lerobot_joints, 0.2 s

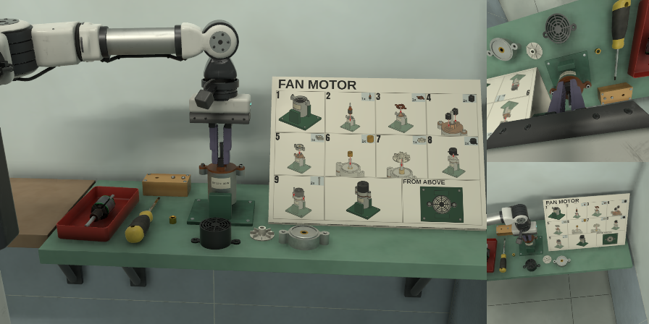R joints -10 96 89 93 84 91 98, 677 -326 131, 0 0 -100, 1 100 0, 11. Torso joints 627. Camera -285 -422 472, 94 5 -34, 6 -100 0
{"j1.pos": -9.9, "j2.pos": 96.0, "j3.pos": 88.9, "j4.pos": 92.6, "j5.pos": 83.7, "j6.pos": 90.9, "j7.pos": 97.6, "grip.pos": 10, "t1.pos": 626.9}

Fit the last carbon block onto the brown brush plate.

{"j1.pos": -9.9, "j2.pos": 95.6, "j3.pos": 89.4, "j4.pos": 92.9, "j5.pos": 84.1, "j6.pos": 90.4, "j7.pos": 97.5, "grip.pos": 8, "t1.pos": 627.0}
